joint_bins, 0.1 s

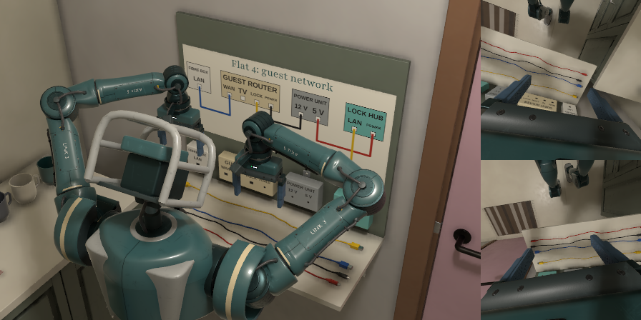R joints 126 36 -90 112 -55 98 -101, 334 -109 317, 0 0 -100, 0 100 0, 110. L joints 145 34 -121 95 -47 92 -130, 417 168 346, 0 0 -100, 0 100 0, 110. Torso joints 447. Base. Camera -798 -642 1284, 73 38 -56, 45 -90 -2

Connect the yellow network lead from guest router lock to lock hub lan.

128 128 128 129 128 128 129 255 129 128 128 129 128 128 129 255 128 148 138 125
